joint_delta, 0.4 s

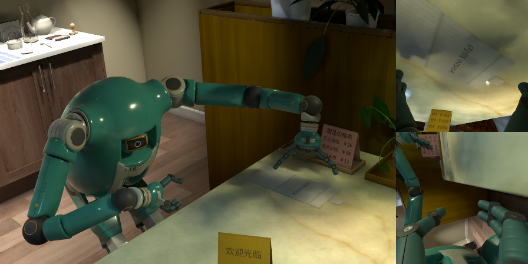R joints 37 48 -16 130 -85 56 -45, 371 -30 786, 1 94 -34, 0 -34 -94, 59, tips 0 -39 145, 12 37 146, -12 38 147. L joints 92 66 -41 65 -86 86 47, 666 304 811, 15 -37 -92, 88 48 -5, 126, tips 0 102 126, 12 -102 129, -12 -102 129. Torso joints 324. Base. Camera 1488 -1017 1687, -65 64 -41, 72 69 -7

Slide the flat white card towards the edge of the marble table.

R500500500500500500500501t500500500i500500500m500501500 L483475490478489471476500t500500500i500500499m500500499 B500500500
